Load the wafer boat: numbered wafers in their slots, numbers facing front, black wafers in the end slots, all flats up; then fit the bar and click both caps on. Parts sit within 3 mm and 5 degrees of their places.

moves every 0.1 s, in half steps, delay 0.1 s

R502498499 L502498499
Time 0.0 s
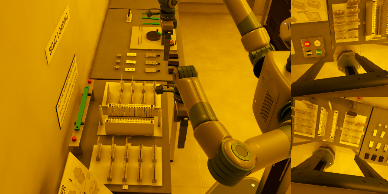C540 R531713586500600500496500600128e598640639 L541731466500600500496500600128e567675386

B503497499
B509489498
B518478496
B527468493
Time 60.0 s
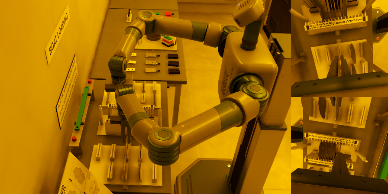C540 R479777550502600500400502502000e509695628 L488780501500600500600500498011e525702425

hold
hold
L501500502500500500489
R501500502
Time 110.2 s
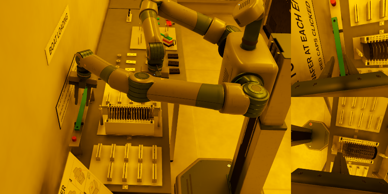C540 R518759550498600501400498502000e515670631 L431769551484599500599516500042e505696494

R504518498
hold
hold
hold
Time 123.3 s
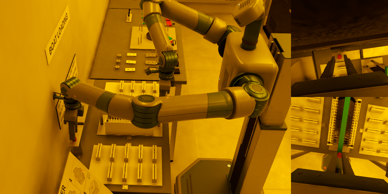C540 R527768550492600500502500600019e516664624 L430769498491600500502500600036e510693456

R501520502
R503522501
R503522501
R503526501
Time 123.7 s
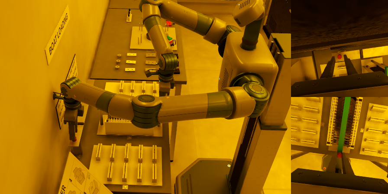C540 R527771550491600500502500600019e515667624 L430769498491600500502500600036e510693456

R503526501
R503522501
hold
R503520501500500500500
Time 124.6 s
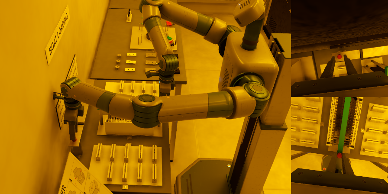C540 R527772550491600500502500600019e514668623 L430769498491600500502500600036e510693456

R503496501e503494501
R503494501
hold
hold
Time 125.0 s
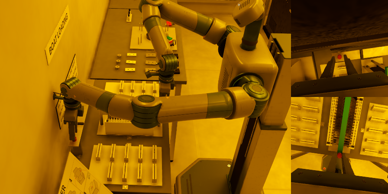C540 R527772550491600500501500600019e515667623 L430769498491600500502500600036e510693456

hold
R503494501500500500511 L503514501
R503490501 L503530501e494518511
R503472501 L503534501e494522511
R501456506 L503524501e494516511
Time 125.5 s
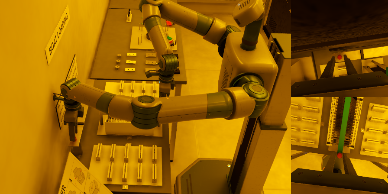C540 R527771550491600500501500600030e515666623 L430772498491600500502500600036e510694456

R496444526 L503512501
R490442551500500500512 L503504501500500500464
R485454582
R480470601
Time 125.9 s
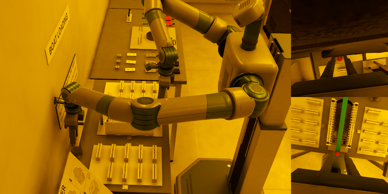C540 R526762553491600500501500600042e518661629 L430775498491600500502500600022e510695456

R476482612
R476490616e550512624 L503496501
R476490616 L503480501
R477490614 L503462503
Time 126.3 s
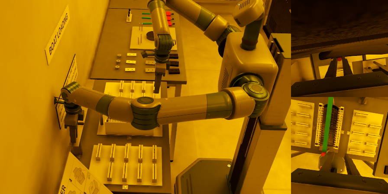C540 R522758573492600500502501600042e526661652 L430775498491600500502500600019e510695456

R479492604 L507438510
R482492592 L513428523
R486494570 L528438551
R489494553 L539458581e497470532
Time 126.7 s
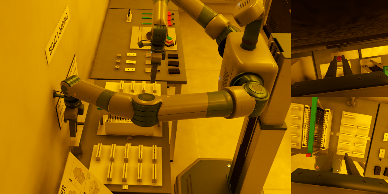C540 R518757592492600499501501600042e538665672 L430766500491600500502500600019e510691456

R492496535 L549480603e493478543
R497496521 L552492608e491484548
L554498609e490492551
R501498502 L554500609e490494555
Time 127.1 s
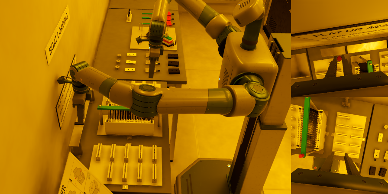C540 R516756600492600500502500600042e543667679 L438761517491600499502501600019e509686462

L553498610e491496561
L552500608e492498563
L548506599e492502563
L542512586
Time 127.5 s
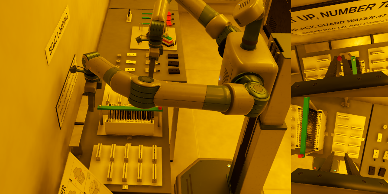C540 R515756600491600500502500600042e543667679 L447761537491600500501501600019e508684472

L531520563
L523526540
L513522518
L508516507
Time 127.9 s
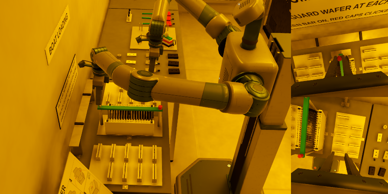C540 R515756600491600500502500600042e543667679 L452765550491600499501501600019e507685480

hold
hold
hold
hold
hold
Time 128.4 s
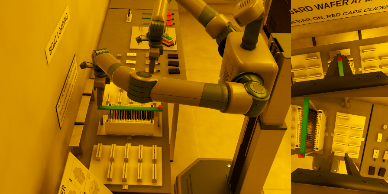C540 R515756600491600500502500600042e543667679 L453767551491600500502500600019e506686481

R503498497 L502500495
R502498495
L502498495
hold
hold
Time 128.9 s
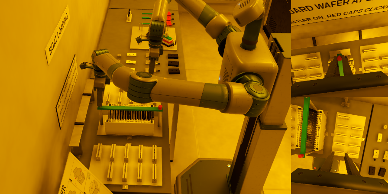C540 R515756600491600500502500600042e543667679 L453767551491600500502500600019e506686481

hold
L501502497
L501506497
L501512497
L502516499
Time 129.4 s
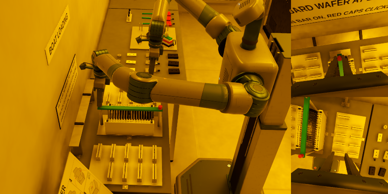C540 R515756600491600500502500600042e543667679 L453768551491600500502500600019e506687481

L504520498
L504522498
L503524497
L501522497
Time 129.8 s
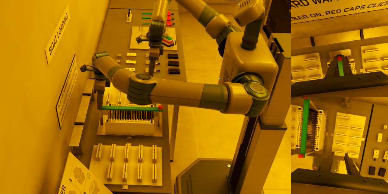C540 R515756600491600500502500600042e543667679 L453771551491600500502500600019e506689481

L503524497
hold
hold
L503520497
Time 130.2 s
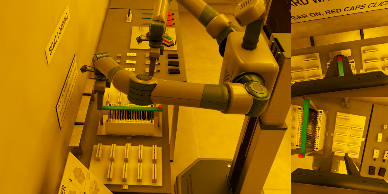C540 R516756600491600500502500600042e543667679 L453772551490600500501500600020e506690481

hold
hold
L503510497
L503502497e502496504
L503498497
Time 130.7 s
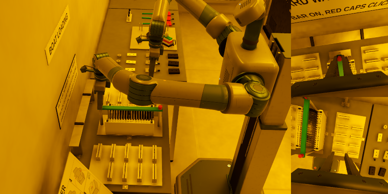C540 R516756600491600500502500600042e543667678 L453772551491600500501500600019e506690481

L503494497
hold
hold
L503494497500500500511
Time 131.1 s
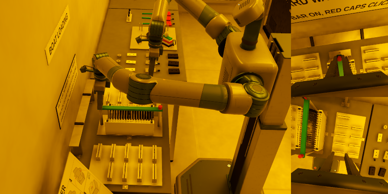C540 R515756600491600500502500600042e543667679 L453772551491600500502500600019e506688481

hold
hold
L502498499
L502494499
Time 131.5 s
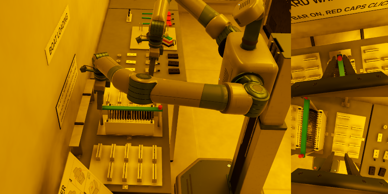C540 R515756600491600500502500600042e543667679 L453771551491600500501500600030e506688481

L502476499
L505454496
L516442477
L532442455500500500512
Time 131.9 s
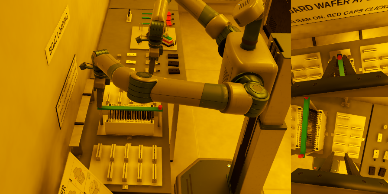C540 R515756600491600500502500600042e543667679 L453766551491600500502500600030e506686481

L547456430
L559470413e523470401
L566484404e529474394
L570488402
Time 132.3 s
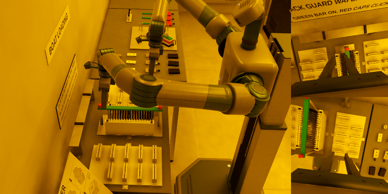C540 R515756600491600500502500600042e543667679 L462759538490600500502500600042e509680467

L570492402
L570492402
L570492402
L568492403e549492405
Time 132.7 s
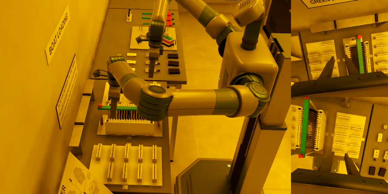C540 R515756600491600500502500600042e543667679 L474758521490600500502500600042e516676448

L563494412
L556494421
L547496439
L534496454
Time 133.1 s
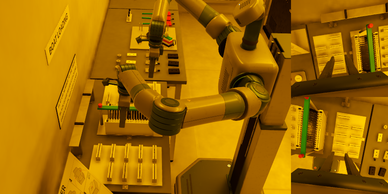C540 R515756600491600500502500600042e543667679 L485757505490600500502500600042e526675431

L522496470
L514496483
L509498491
hold
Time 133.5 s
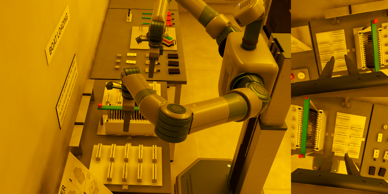C540 R515756600491600500502500600042e543667679 L488756500491600500502500600042e530676424

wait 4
L501498502
hold
hold
hold
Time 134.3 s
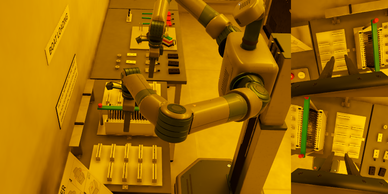C540 R515756600491600500502500600042e543667679 L489756500491600500502500600042e530676424

hold
hold
hold
hold
